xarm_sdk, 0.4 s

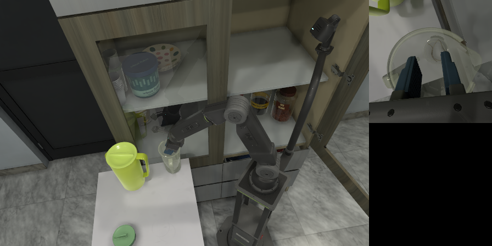R 444 119 302, 36 22 -91, 53 -85 0, 31. Camera -121 599 1315, 45 -49 -75, -80 -60 -8
arm.set_servo_cartesian([444.0, 118.6, 302.0, 179.8, -24.9, 32.1])
arm.set_gripper_position(280)

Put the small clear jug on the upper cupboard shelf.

arm.set_servo_cartesian([435.3, 119.2, 350.2, 178.7, -25.1, 36.1])
